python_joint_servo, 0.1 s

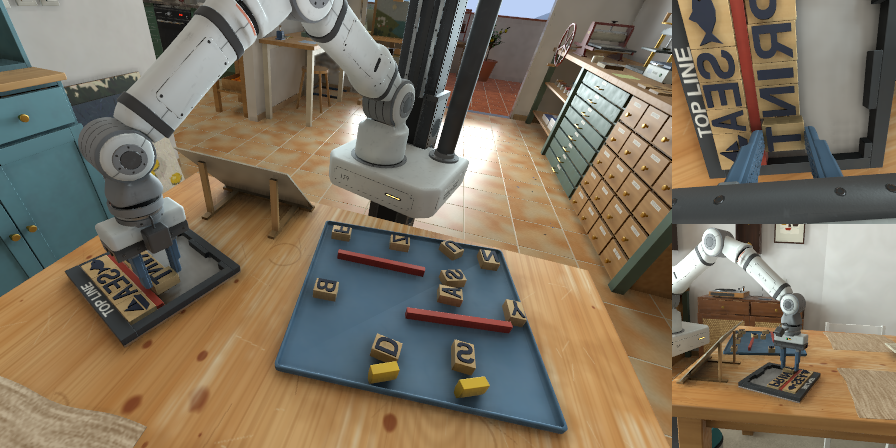R joints 5 50 77 0 53 87, 706 -62 46, 0 0 -100, -100 4 0, 41. Torso joints 422. Base. Camera 865 386 460, -68 -43 -59, -58 81 8
arm.servo_j([0.095, 0.876, 1.344, 0.001, 0.919, 1.510])
arm.gripper.move(0.041)
torso.move(0.422)
base.move(0.000, 0.000, 0.000)

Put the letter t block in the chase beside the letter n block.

arm.servo_j([0.099, 0.895, 1.335, 0.001, 0.908, 1.507])
arm.gripper.move(0.031)
